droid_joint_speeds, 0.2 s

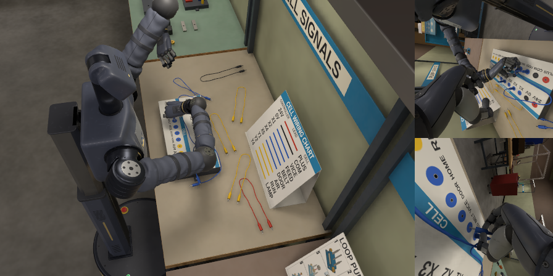R joints 62 -18 -93 67 -69 59 57, 268 313 74, -1 63 -78, -100 -2 0, 1, tips 17 35 106, 19 56 108, 7 45 62, -10 43 55, -22 42 50. L joints 140 13 111 114 48 99 -45, 299 421 291, 51 -25 -82, 40 92 -3, 14, tips 18 -27 106, 17 -67 108, 7 -44 74, -10 -41 66, -21 -39 59. Torso joints 753. Base. Camera 199 -857 1385, 12 60 -79, 98 -19 1

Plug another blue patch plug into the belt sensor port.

[-0.01, -0.02, 0.00, -0.02, 0.00, 0.00, -0.01, 1.00, 0.000, 0.000, 0.000, 0.000, 0.000, 0.000, 0.000, 0.000, 0.000, 0.000, 0.000, 0.000, 0.000, 0.000, 0.000, 0.00, 0.00, 0.00, 0.00, 0.00, 0.00, 0.00, 0.86, 0.000, 0.000, 0.000, 0.000, 0.000, 0.000, 0.000, 0.000, 0.000, 0.000, 0.000, 0.000, 0.000, 0.000, 0.000, 0.000, 0.000, 0.000, 0.00]
